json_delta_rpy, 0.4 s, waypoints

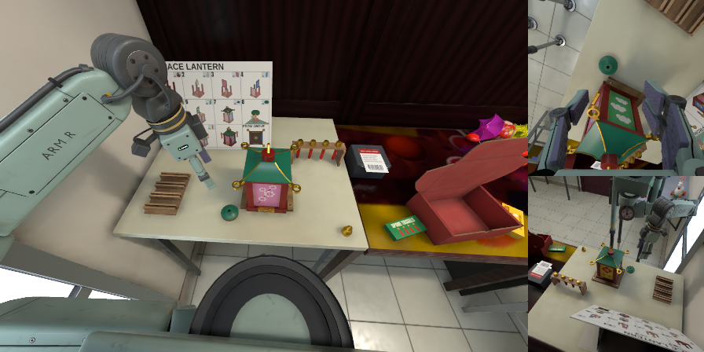R 520 166 198, 9 -15 -98, 87 49 0, 72. Base. Camera 232 5 547, 63 4 -78, 7 -100 0

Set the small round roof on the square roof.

{"arm": {"position": {"x": -6.7, "y": -24.1, "z": -143.7}, "rotation": {"roll": -3.4, "pitch": -1.6, "yaw": -23.5}}, "base": {"forward": -0.1, "left": 0.0, "turn_left": 0.0}}
